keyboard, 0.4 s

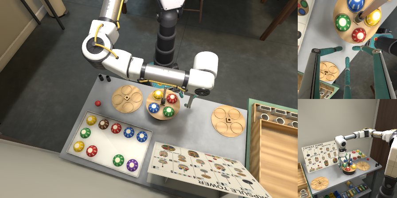R 178 756 340, -2 100 2, 20 -2 98, 40, tips 0 -26 199, 23 13 199, -23 13 200. Base. Camera 879, -1 91 41, 100 1 0

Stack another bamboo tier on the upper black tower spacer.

> d92 f22 s25 q14 l1
